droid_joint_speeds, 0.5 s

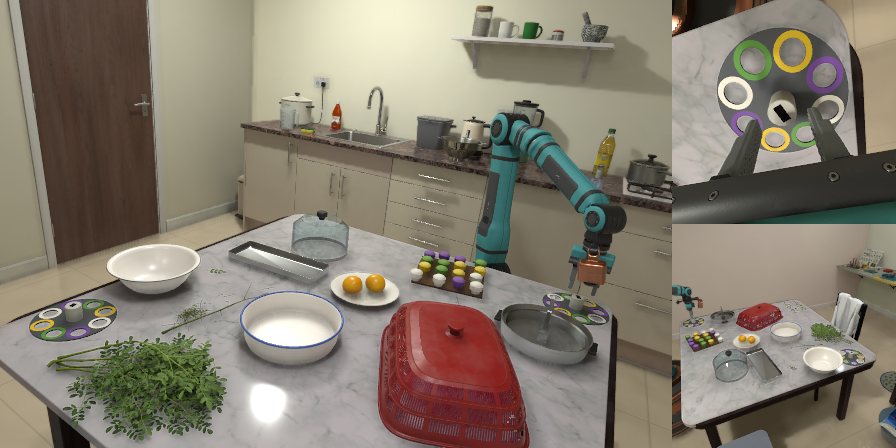R joints -67 -12 125 -1 67 49, 238 407 73, 1 -1 -100, -31 95 -1, 52. Base. Camera 1602 875 654, -59 -73 -34, -79 60 9

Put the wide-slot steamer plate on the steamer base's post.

[0.01, 0.00, 0.02, 0.01, -0.03, -0.01, 0.53, 0.000, 0.000, 0.000]
